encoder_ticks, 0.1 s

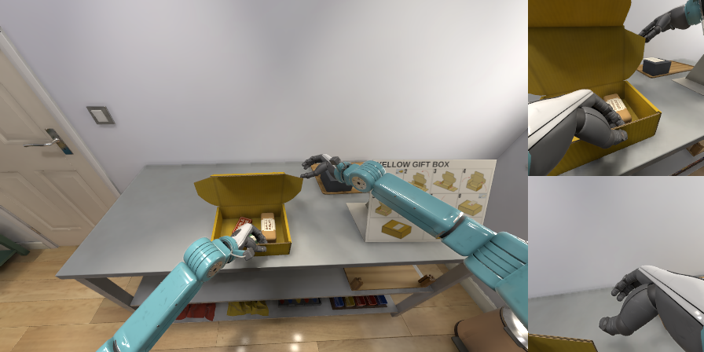R joints 54 44 -54 87 49 -30 77, 643 -184 199, 31 74 -60, 94 -33 7, 44, tips 15 17 125, 21 76 125, 4 76 125. L joints 14 15 -39 112 14 -59 59, 424 -16 71, 0 -62 -79, -100 0 0, 4, tips 15 -37 125, 21 -56 126, 5 -56 126. Torso joints 384. Base. Camera 129 -4 601, 77 -4 -64, -5 -100 0
2660,2546,1433,3033,2603,1709,2919,44,15,17,125,21,76,125,4,76,125,2213,2219,1599,3326,2207,1377,2718,4,15,-37,125,21,-56,126,5,-56,126,384,0,0,2048

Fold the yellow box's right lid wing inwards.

2639,2539,1435,3026,2577,1726,2922,44,15,17,125,21,76,125,4,76,125,2213,2219,1599,3325,2207,1377,2718,1,15,-42,125,21,-50,126,5,-51,126,384,0,0,2048
